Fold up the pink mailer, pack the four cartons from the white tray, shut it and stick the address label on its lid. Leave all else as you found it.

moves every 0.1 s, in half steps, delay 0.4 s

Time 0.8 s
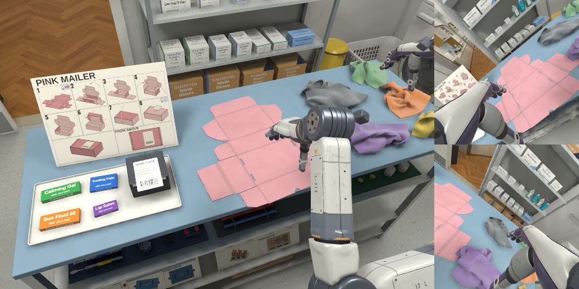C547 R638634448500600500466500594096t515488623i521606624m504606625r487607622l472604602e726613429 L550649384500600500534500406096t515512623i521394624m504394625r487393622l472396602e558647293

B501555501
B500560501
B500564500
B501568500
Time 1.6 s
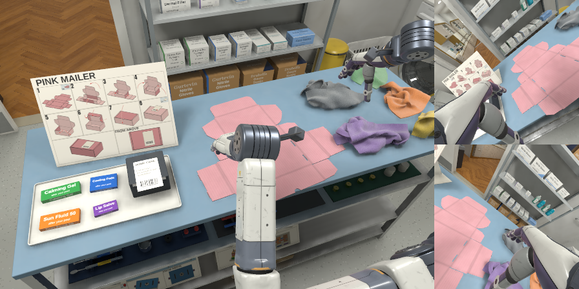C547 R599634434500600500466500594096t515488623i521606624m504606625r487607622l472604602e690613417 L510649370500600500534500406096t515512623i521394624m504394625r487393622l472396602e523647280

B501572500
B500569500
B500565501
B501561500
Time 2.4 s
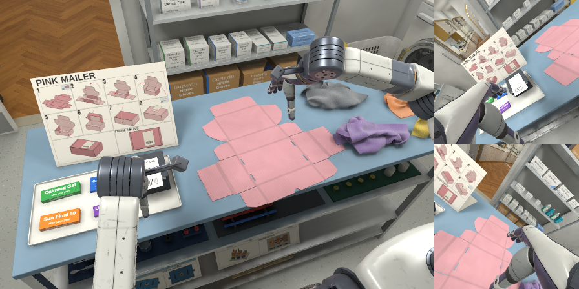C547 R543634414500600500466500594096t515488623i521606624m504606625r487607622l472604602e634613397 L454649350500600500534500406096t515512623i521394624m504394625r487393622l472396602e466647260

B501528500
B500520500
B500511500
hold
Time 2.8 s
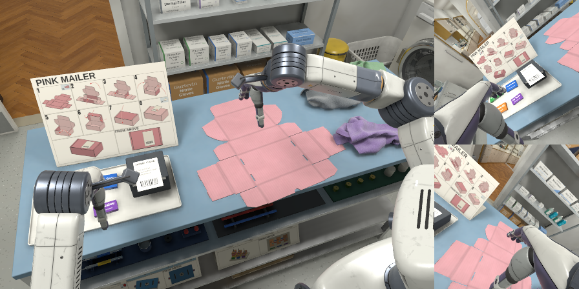C547 R523634407500600500466500594096t515488623i521606624m504606625r487607622l472604602e613613390 L434649343500600500534500406096t515512623i521394624m504394625r487393622l472396602e446647253

hold
hold
hold
hold
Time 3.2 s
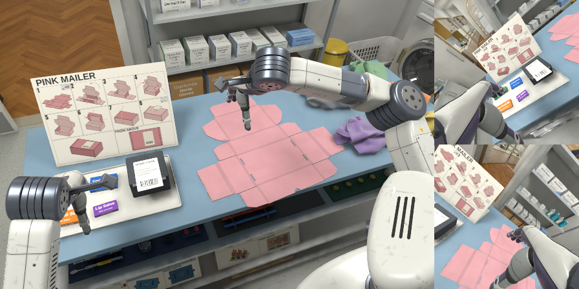C547 R516634405500600500466500594096t515488623i521606624m504606625r487607622l472604602e604613387 L427649340500600500534500406096t515512623i521394624m504394625r487393622l472396602e437647250

hold
hold
hold
hold
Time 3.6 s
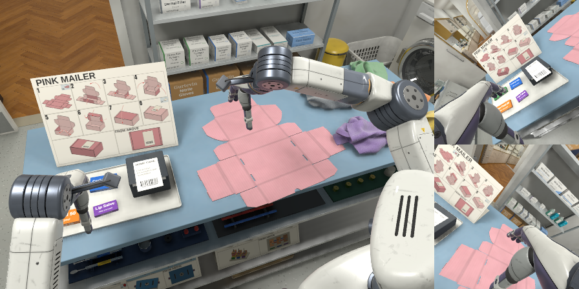C547 R517634406500600500466500594096t515488623i521606624m504606625r487607622l472604602e604613387 L428649341500600500534500406096t515512623i521394624m504394625r487393622l472396602e437647250

hold
Re501498502 Le498506504
R500502500 L500502500
Re504492505 Le497514510
Re505488506 Le496516511
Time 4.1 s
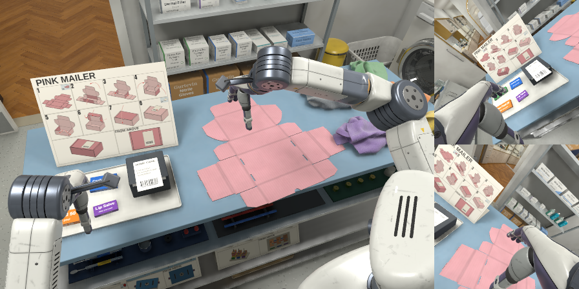C547 R516634405500600500466500594096t515488623i521606624m504606625r487607622l472604602e604613387 L428649341500600500534500406096t515512623i521394624m504394625r487393622l472396602e437647250

Re505486506 Le497516512
Re503488508 Le498518514
Re505486509 Le500516513
Re505482509 Le501516514
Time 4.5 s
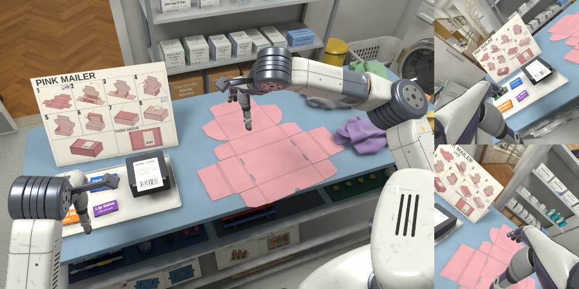C547 R516634405500600500466500594096t515488623i521606624m504606625r487607622l472604602e604612387 L428649341500600500534500406096t515512623i521394624m504394625r487393622l472396602e437649251

Re505482509 Le503516513
Re505482509 Le506512511
Re505478509 L500502500e509508508
Re505476509 Le511506507
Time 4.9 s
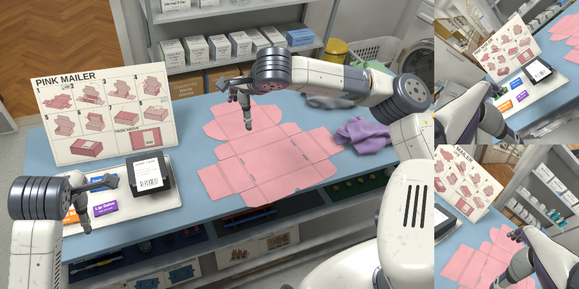C547 R516634405500600500466500594096t515488623i521606624m504606625r487607622l472604602e605609389 L428649341500600500534500406096t515512623i521394624m504394625r487393622l472396602e436652253

Re505478509 Le511504504
Re505478509 Le512502503
Re505478509 Le514498502
Re503476508 Le514496499
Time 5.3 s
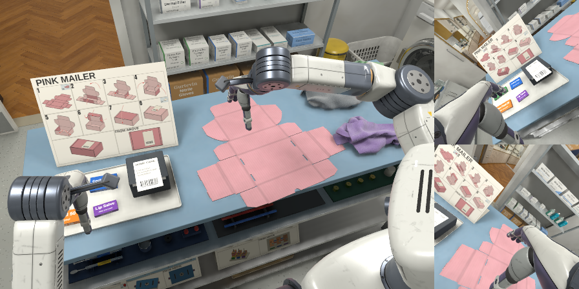C547 R516634405500600500466500594096t515488623i521606624m504606625r487607622l472604602e606605391 L428649341500600500534500406096t515512623i521394624m504394625r487393622l472396602e437655256

Re503478508 Le515494496
Re503480508 Le515494496
Re502480506 Le516492495
Re502478506 Le516492495
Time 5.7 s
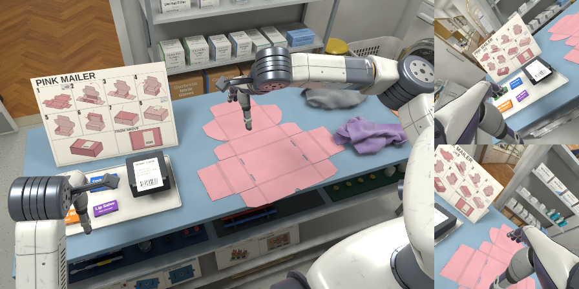C547 R516634405500600500466500594096t515488623i521606624m504606625r487607622l472604602e607600392 L428649341500600500534500406096t515512623i521394624m504394625r487393622l472396602e440655257

Re502478506 Le518488494
Re502478506 Le519488492
Re502478506 Le519486492
Re501478504 Le519484492
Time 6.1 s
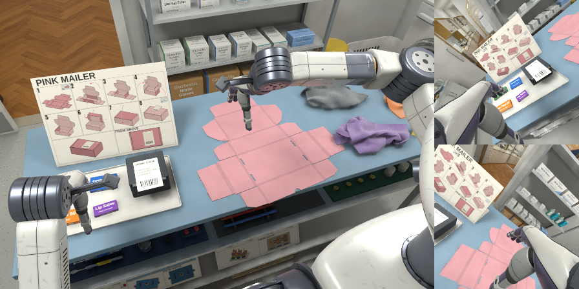C547 R516634405500600500466500594096t515488623i521606624m504606625r487607622l472604602e607596394 L428650341500600500534500406096t515512623i521394624m504394625r487393622l472396602e443654256

Re501478504 Le518484491
Re501480504 Le518482491
Re501478504 Le518482491
Re500480503 L500498500e519482492
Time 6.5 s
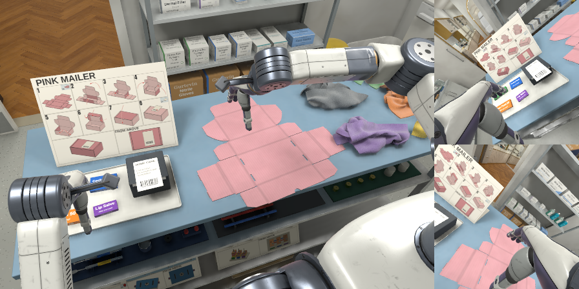C547 R516634405500600500466500594096t515488623i521606624m504606625r487607622l472604602e608591395 L428649341500600500534500406096t515512623i521394624m504394625r487393622l472396602e447652254

Re500480503 Le519482492
R500498500e500484503 Le515484493
Re500488503 Le512486493
Re500490500 Le509490495
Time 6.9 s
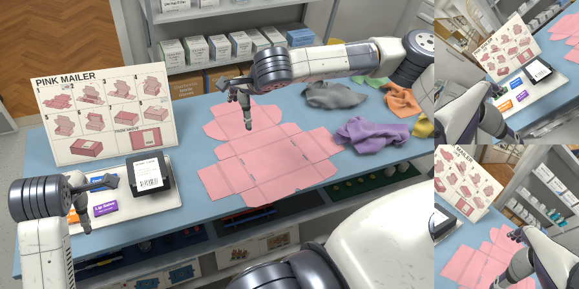C547 R516634405500600500466500594096t515488623i521606624m504606625r487607622l472604602e608587396 L428649341500600500534500406096t515512623i521394624m504394625r487393622l472396602e451648253

Re500490500 L500498500e508490497
Le505492496
hold
hold
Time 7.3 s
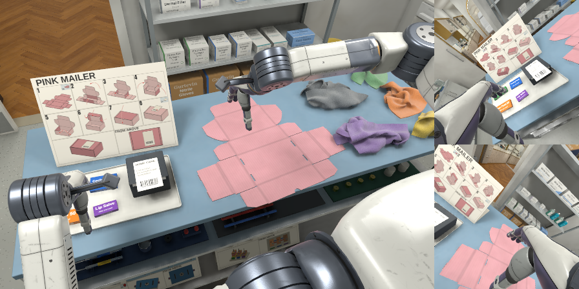C547 R516634405500600500466500594096t515488623i521606624m504606625r487607622l472604602e608583397 L428649341500600500534500406096t515512623i521394624m504394625r487393622l472396602e454645251

hold
hold
Lm500501500
Li498500500m500515500r500508501l500501501
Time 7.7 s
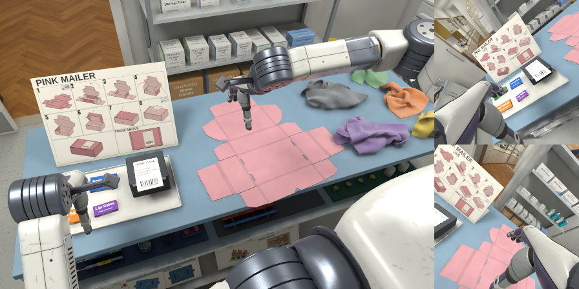C547 R516634405500600500466500594096t515488623i521606624m504606625r487607622l472604602e608582397 L428649341500600500534500406096t515512623i521394624m504394625r487393622l472396602e455643250

Li496500500m500547485r500538496l502520507
Li495500500m501554465r502562471l505552498
Lm502539454r502552451l507561471
Li498500500m502516466r503524452l505539452
Lr501504474l502512465
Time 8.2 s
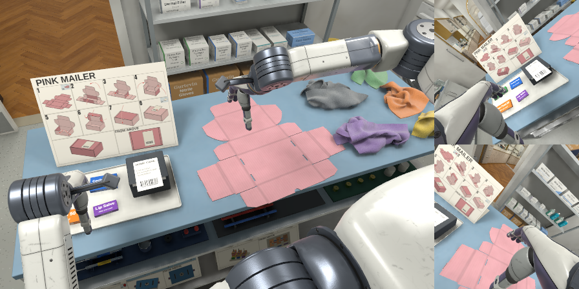C547 R516634405500600500466500594096t515488623i521606624m504606625r487607622l472604602e608582397 L428649341500600500534500406096t515512623i520394624m504405625r487400622l472397603e455643250

Ll500499484
hold
Rm500499500 Lm500500499r500500499l500499497
Ri498500500m500485500r500492501l500499501
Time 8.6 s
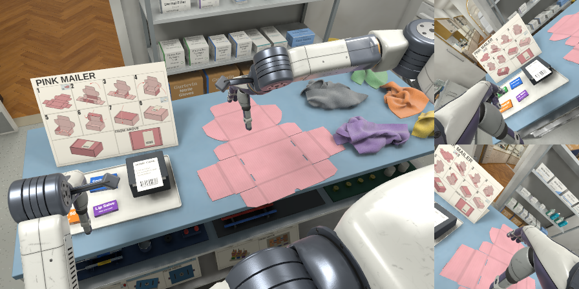C547 R516634405500600500466500594096t515488623i521606624m504606625r487607622l472604602e608582397 L428649341500600500534500406072t515512623i516395624m506456577r490460571l479462569e455643250

Ri496500500m500453485r500462496l502480507
Ri495500500m501446465r502438471l505448498
Rm502461454r503448450l507439471
Ri498500500m502484466r503476452l505461452
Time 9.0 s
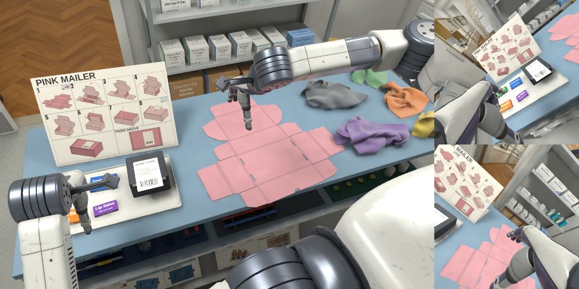C547 R516634405500600500466500594096t515488623i521606624m504605625r487606622l472604602e608582397 L428649341500600500534500406072t515512623i515394624m506456574r490460566l478461560e455643250

Rm501495484l502488465
Rl500501484
hold
Rm500500499l500501497
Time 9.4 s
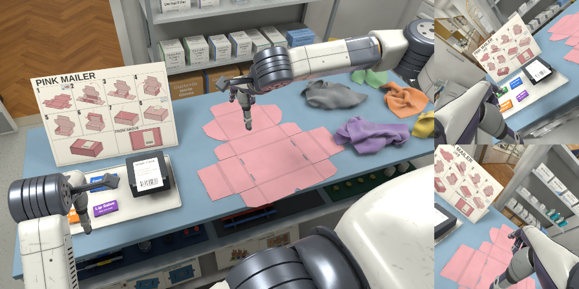C547 R516634405500600500466500594072t515488623i516604624m505546584r490540582l478542587e608582397 L428649341500600500534500406072t515512623i515394624m506456574r490460566l478461560e455643250

R496502495497502502500
R493508488489504506500
R486514478481506512500e501510502
R481518472474508515500e501512502
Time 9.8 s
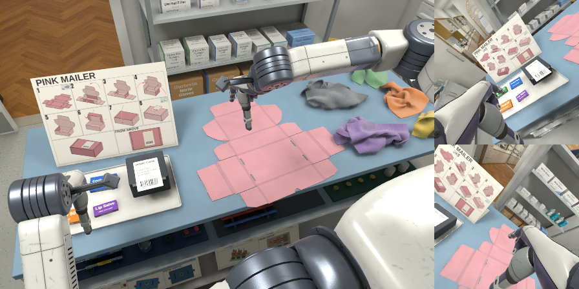C547 R516634405500600500466500594071t515488623i515606624m506543575r490540566l479539561e608582397 L428649341500600500534500406072t515512623i515394624m506456574r490460566l478461560e455643250

R475522461466512519500e498516501
R468524452457516523500e498524501
R463520445450522527500e498530501
R458516439441526528500e500540503
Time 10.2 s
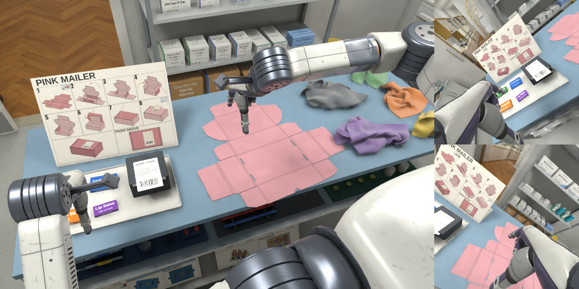C547 R514636402494599491469507595072t515488623i515606624m506543574r490540566l478539560e608583397 L428649341500600500534500406072t515512623i515394624m506456574r490460566l478461560e455643250

R452508436432532530500e501540502
R450498432423538532500e500542500
R445486436415544531500e502548499
R443472443405550528500e502556496
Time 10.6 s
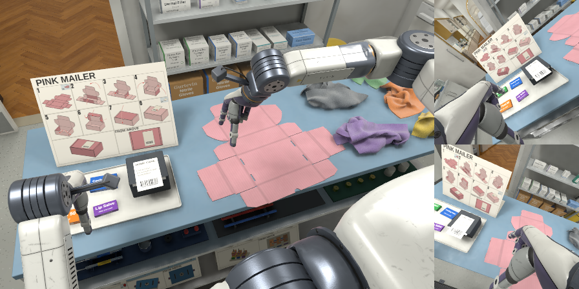C547 R507640391476590463478532592072t515488623i515606624m506543574r490540566l478539560e607588397 L428649341500600500534500406072t515512623i515394624m506456574r490460566l478461560e455644251

R443462456397554524500e504556495
R443452476388560522500e507560492
R446444499380562518500e507564489
R450442524370566515500e507568487
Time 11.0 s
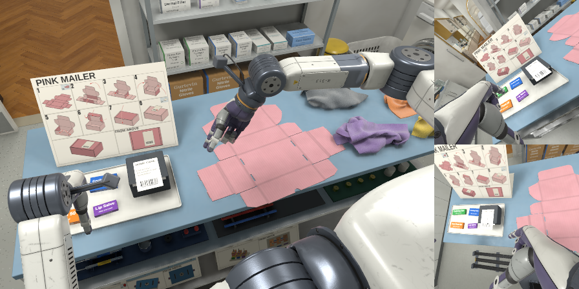C547 R495637376445551434489574566072t515488623i515606624m506543574r490540566l478539560e607597397 L428649341500600500534500406072t515512623i515394624m506456574r490460566l478461560e455643251

R458446550362566511500e511568484
R471454576359562508500e512564483
R485462598359558508500e514558482
R499468612361556510500e518550484
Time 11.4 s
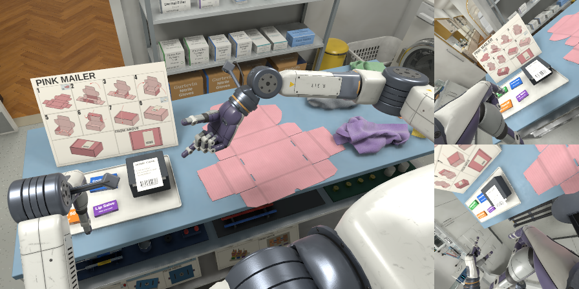C547 R482625373415490449491599495072t515488623i515606624m506543574r490540566l478539560e607608396 L428649341500600500534500406072t515512623i515394624m506456574r490460566l478461560e455643250

R515472620365550512500e520540487
R529476622369546514500e523532490
R539482622373542516500e525524493
R547494616374538517500
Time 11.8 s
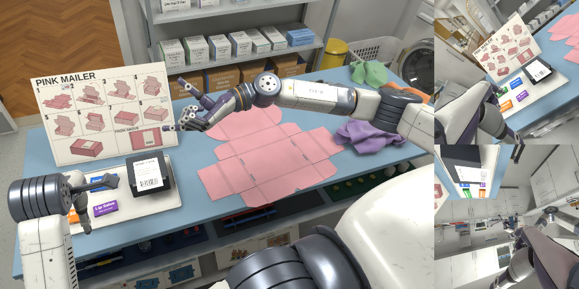C547 R476614392407466516467553422072t515488623i515606624m506543574r490540566l478539560e609620392 L428649341500600500534500406072t515512623i515394624m506456574r490460566l478461560e455643250

R552510606375534516500
R554526592378532516500
R556538578378530516500
R558548564381530517500e524520492
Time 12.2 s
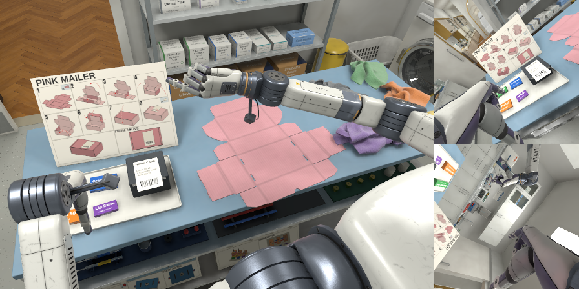C547 R482611418422499563440471425072t515488623i515606624m506543574r490540566l478539560e614626391 L428649341500600500534500406072t515512623i515394624m506456574r490460566l478461560e455643250

R570560557385532511500e531520491
R591578551393534502500e545520490
R617586549411538490500e562512492
R637590543433538479500e571508490
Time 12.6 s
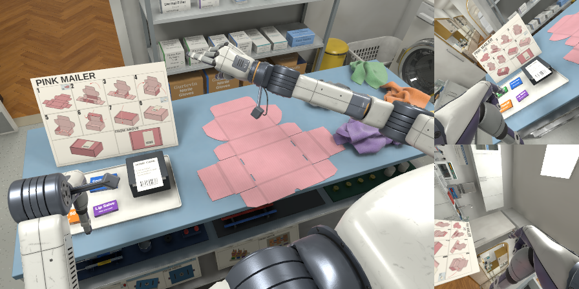C547 R494619436433547558436424489072t515488623i515606624m506543574r490540566l478539560e619629390 L428649341500600500534500406072t515512623i515394624m506456574r490460566l478461560e455643250

R648584534451536470500e575504489
R650576523460532465500e573498489
R648568514466528463500e569494487
R642556506470526465500e565492485
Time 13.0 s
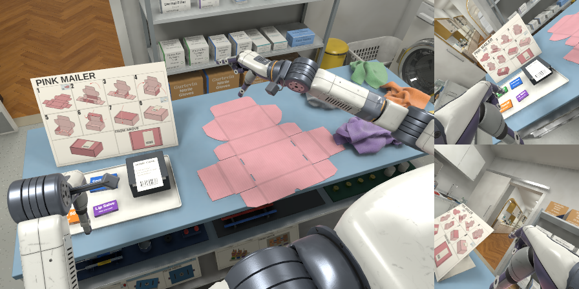C547 R515637445445579528442440556072t515488623i515606624m506543574r490540566l478539560e628632388 L428649341500600500534500406072t515512623i515394624m506456574r490460566l478461560e455643250

R633548495474524467500e560492486
R624538490475522468500e555490485
R610530485478518472500e546490487
R597522485482516476500e543488487
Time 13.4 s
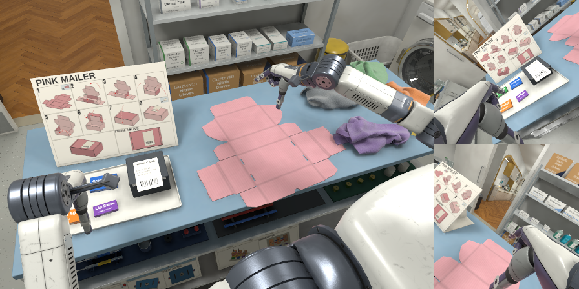C547 R546653449470595513448472581072t515488623i515606624m506543574r490540566l478539560e643632386 L428649341500600500534500406072t515512623i515394624m506456574r490460566l478461560e455643250

R583518483484512479500e534490489
R569512484486510483500e528490491
R555508485488508484500e522492493
R541504488491506489500e516494495
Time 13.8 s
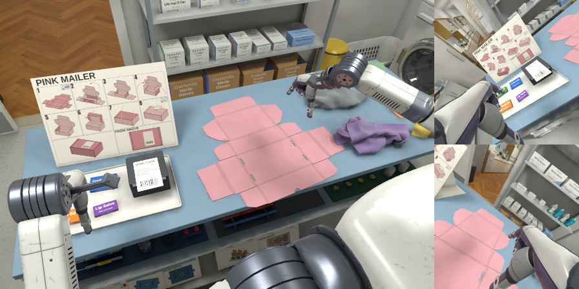C547 R572660446491600499458497591072t515488623i515606624m506543574r490540566l478539560e655631382 L428649341500600500534500406072t515512623i515394624m506456574r490460566l478461560e455643250

R528502493494504492500e508498497
Re503500498
hold
R500500500
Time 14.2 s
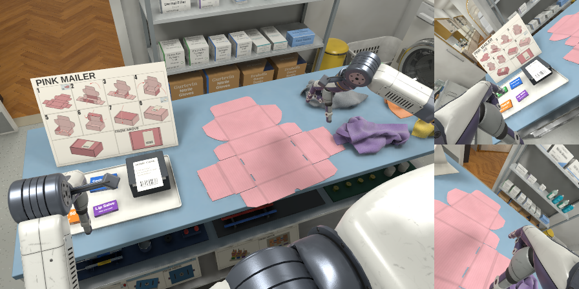C547 R585663442502600490465510593072t515488623i515606624m506543574r490540566l478539560e662629380 L428649341500600500534500406072t515512623i515394624m506456574r490460566l478461560e455643250

hold
hold
hold
L504504505499500498500
L509508511499500496500
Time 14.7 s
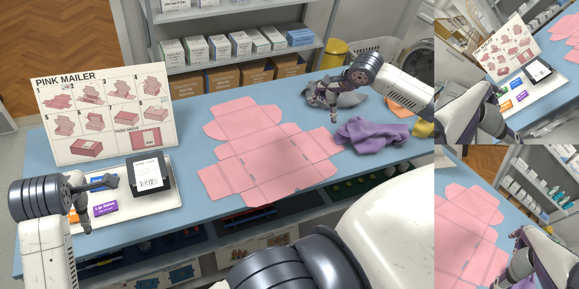C547 R588663442504599489466512593072t515488623i515606624m506543574r490540566l478539560e663629380 L428649341500600500534500406072t515512623i515394624m506456574r490460566l478461560e455643250

L516516521499498493500e502512519
L525522532500498490500e505518526
L535528541500498487500e504520535
L545530551499498486500e504518540
L555534561499498483500e504520550
R500500500 L564532569498498481500
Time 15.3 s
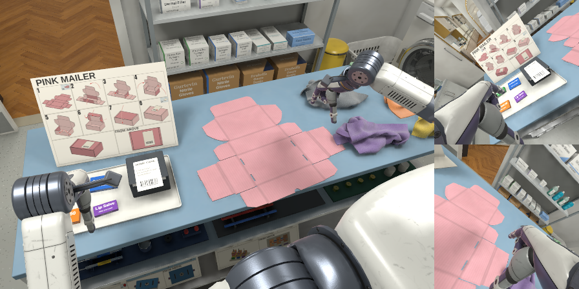C547 R588663442504599489466512593072t515488623i515606624m506543574r490540566l478539560e663629380 L430651343503600500534499406072t515512623i515394624m506456574r490460566l478461560e455644252

L573532575496498482500
L583528580495500484500
L593524587496502485500e506510579
L600518587495502486500e505502582
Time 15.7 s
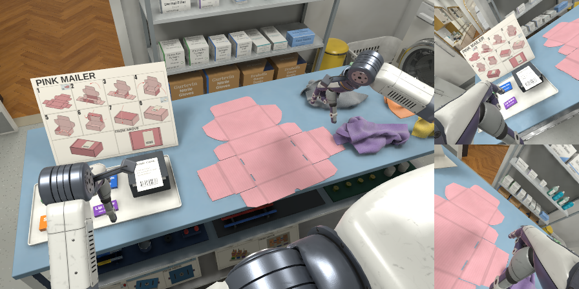C547 R588663442504599489466512593072t515488623i515606624m506543574r490540566l478539560e663629380 L439657353513599499535495407072t515512623i515394624m506456574r490460566l478461560e456648260

L604514584493502491500e507498583
L610510582494504495500e509494589
L607504576494504499500e509488589
L607500569494504502500e509482587
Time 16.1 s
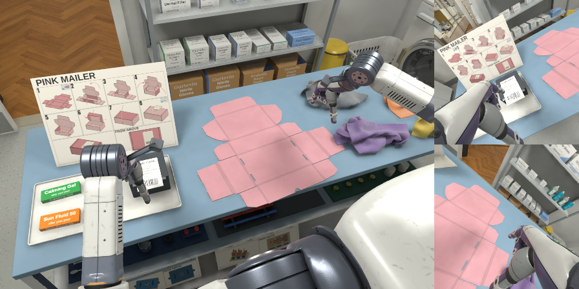C547 R588663442504599489466512593072t515488623i515606624m506543574r490540566l478539560e663629380 L456663369525597496534487407072t515512623i515394624m506456574r490460566l478461560e457651275

L603498564495504506500e512476587
L596496555497504510500e510470581
L588494548499502511500e511466575
L575494541500502513500e510464568
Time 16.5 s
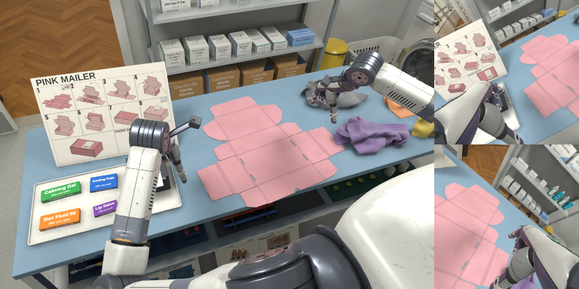C547 R588663442504599489466512593072t515488623i515606624m506543574r490540566l478539560e663629380 L478665385528595490532481407072t515512623i515394624m506456574r490460566l478461560e459650293

L564496534499502516500e511464563
L555496528502500516500e511464557
L544496524502500516500e510466548
L536496520503500513500e509468541
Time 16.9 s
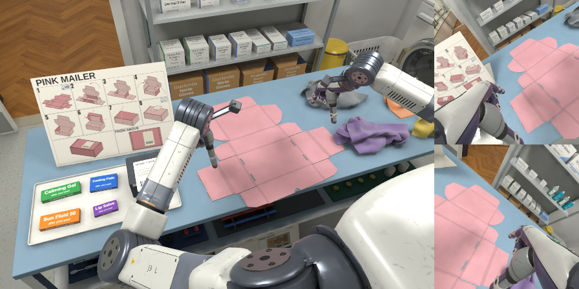C547 R588663442504599489466512593072t515488623i515606624m506543574r490540566l478539560e663629380 L497664397522597486531480407072t515512623i515394624m506456574r490460566l478461560e461644311

L525498516501500512500e507472532
L519498511502500509500e506478524
L511498507502500506500e504486515
L505498504e502494506
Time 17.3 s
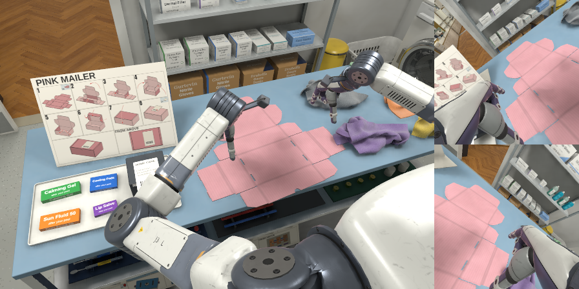C547 R588663442504599489466512593072t515488623i515606624m506543574r490540566l478539560e663629380 L508664403511599487532484407072t515512623i515394624m506456574r490460566l478461560e463636322

Le500498503
hold
hold
hold
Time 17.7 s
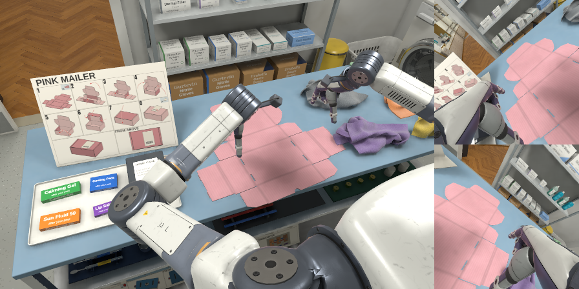C547 R588663442504599489466512593072t515488623i515606624m506543574r490540566l478539560e663629380 L512663406504599488533487407072t515512623i515394624m506456574r490460566l478461560e464632328

R506542518 L484542505
R513582533 L469582512
R511600534 L464600513
R508590527 L470590511
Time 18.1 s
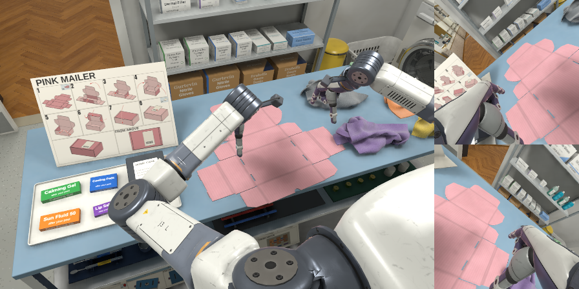C547 R588663442504599489466512593072t515488623i515606624m506543574r490540566l478539560e663629380 L513663406504599488533487407072t515512623i515394624m506456574r490460566l478461560e464632328

R506576518 L479576506
R507560512 L487562503e503514488
R503540508 L491542502
R501526504 L496526501
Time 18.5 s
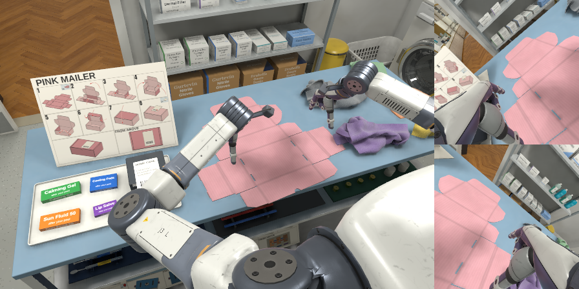C547 R590676447504599488466513593072t515488623i515606624m506543574r490540566l478539560e661633378 L508676408504599488533487407072t515512623i515394624m506456574r490460566l478461560e464636324

R500514503 L498514501
R501508502
L498502501
hold
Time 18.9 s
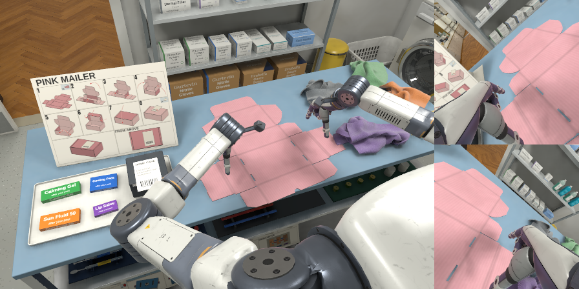C547 R591688450504599488466512593072t515488623i515606624m506543574r490540566l478539560e659637377 L505689409504599488533487406072t515512623i515394624m506456574r490460566l478461560e465639321

L500500500
hold
hold
R498524501500502500500 L498524501501500502500
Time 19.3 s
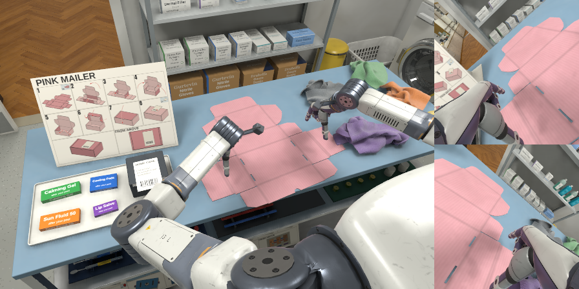C547 R591691450504599488466512593072t515488623i515606624m506543574r490540566l478539560e659638376 L504691409504599488533487406072t515512623i515394624m506456574r490460566l478461560e465640321

R498546501 L497546502
R498556501 L498556501
R498544501 L500544503
R500534500 L500534500
R502526499e497502500 L500526497
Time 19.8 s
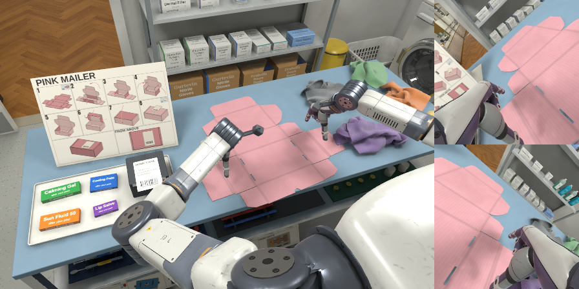C547 R591694450504599488467512594072t515488623i515606624m506543574r490540566l478539560e658638376 L504694409504599489533488406072t515512623i515394624m506456574r490460566l478461560e465640321

R500514500 L502514499
L500508500
hold
hold
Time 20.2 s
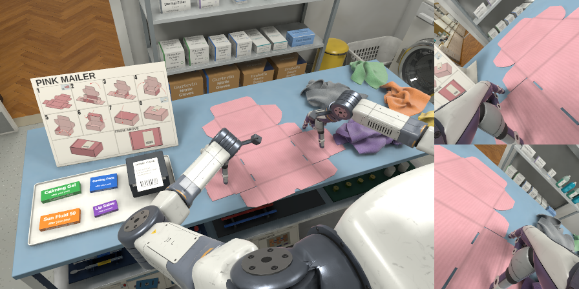C547 R591702450504599488467512594072t515488623i515606624m506543574r490540566l478539560e656641375 L504702410504599489533488406072t515512623i515394624m506456574r490460566l478461560e468644320

R500504497 L502504499
R497502492 L506502498
R495502486 L512502496i501501501
R491502482i501498501 L517502492
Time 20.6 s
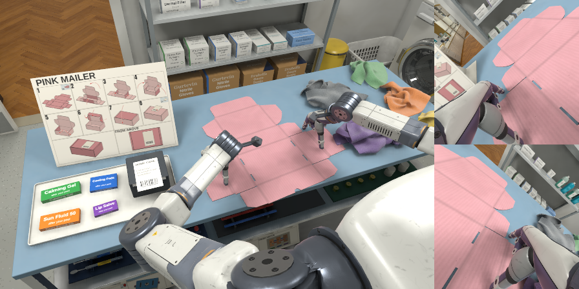C547 R591703450504599489467511594072t515488623i515606624m506543574r490540566l478539560e656641375 L504703410504599490533489406072t515512623i514394623m506456574r490460566l478461560e468644320

R486502478 L506502488i502502501
R476502476i501497501 L491502485i502502501
R469502473 L474504480
R467502467i502496502 L469504476i500502501
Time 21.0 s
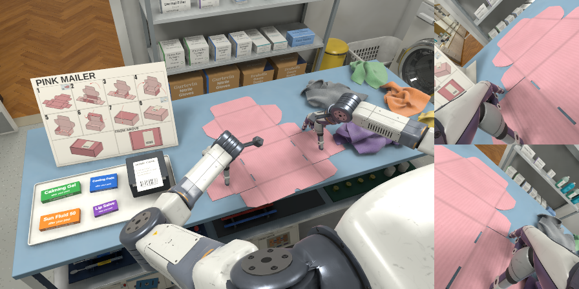C547 R590703449504599489467511594072t515488623i515607623m506543574r490540566l478539560e657641375 L505703409503599490534489406073t515512623i514393623m506456574r490460566l478461560e469645320

R479502460 L475504474
R493502455 L488504471e480494480
R511502446i503497502 L504502469
R523502442 L513502467
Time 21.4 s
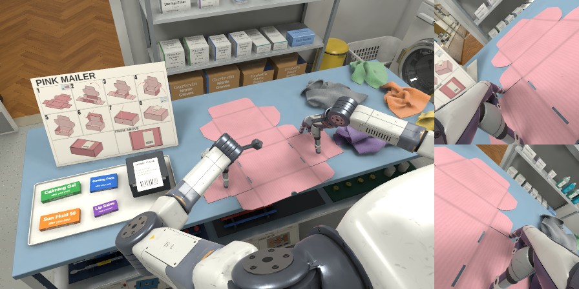C547 R586703444504599489467511594072t515488623i514607623m506543574r490540566l478539560e656643374 L503702406503599490533489406072t515512623i516394624m506456574r490460566l478461560e467645317

R525502448i503496502 L516502472
R519504462 L514504479i501504502
R508504478 L509504488
R504502492 L503502498
